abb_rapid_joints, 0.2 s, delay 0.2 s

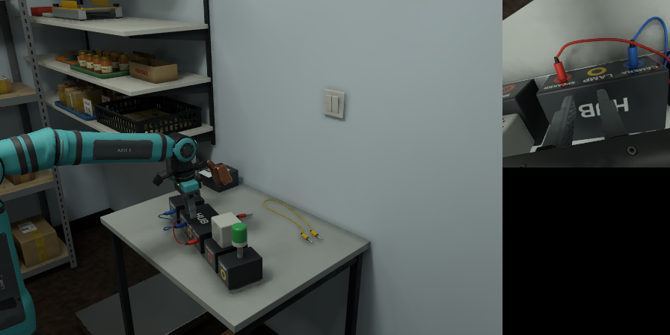R joints 13 -5 109 -4 73 11, 594 -139 129, 5 -7 -100, 40 91 -5, 28. Base. Camera -305 -1092 816, 73 57 -38, 61 -79 -2
MoveAbsJ [13.2,-5.2,108.6,-3.7,72.6,11.5], vmax, fine, tool0;
g_MoveTo 27.7;
Set_base [0.0,0.0,0.0];

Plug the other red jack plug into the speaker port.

MoveAbsJ [13.1,3.8,98.8,-3.1,67.0,16.1], vmax, fine, tool0;
Set_base [0.1,0.0,0.0];
